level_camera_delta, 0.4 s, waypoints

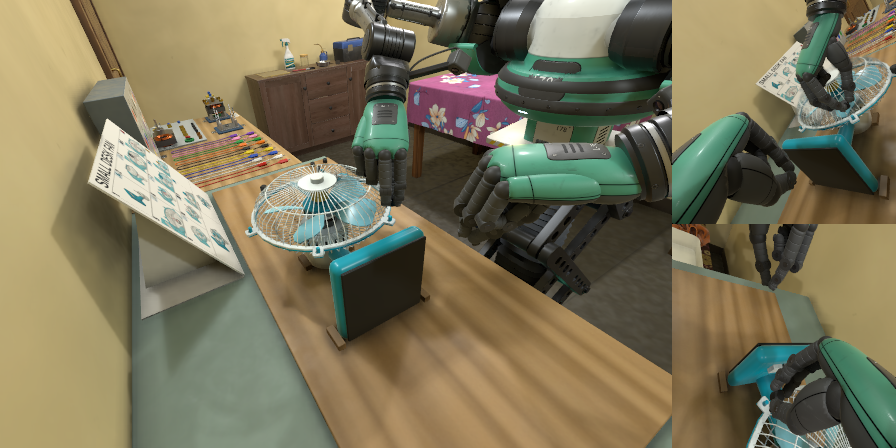R 66 242 418, -1 100 -2, -19 -2 -98, 7, tips 15 35 124, 24 56 125, 6 57 125, -10 43 56, -22 42 51. L 131 211 273, -38 91 17, 84 41 -34, 0, tips 14 -40 124, 17 -52 125, 6 -44 68, -10 -41 60, -21 -40 55. Base. Camera 1246, -5 57 82, 100 9 0

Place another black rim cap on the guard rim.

R498514501499501500493t500508498i499496499m500496498r500500500l500500500 L500500501500500500500t501497500i501503499m500500500r500501500l501501500 B500500500
